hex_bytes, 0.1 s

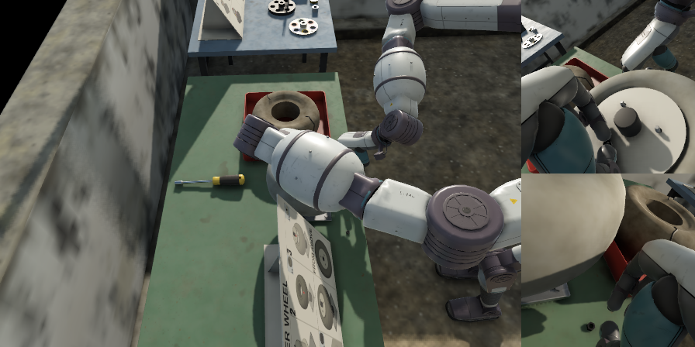R 227 1007 780, -9 99 -10, -75 0 66, 6, tips 25 39 133, 26 77 135, 9 54 93. L 55 871 680, 13 99 -8, -40 -2 -92, 0, tips 25 -43 134, 27 -70 135, 9 -56 79. Base. Camera 1043, -4 80 60, 100 4 0

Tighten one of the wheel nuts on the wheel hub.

800800800800800800F4080080080080080080080080080080580C7FC8608025D1F89800800800800800800800800800800800800
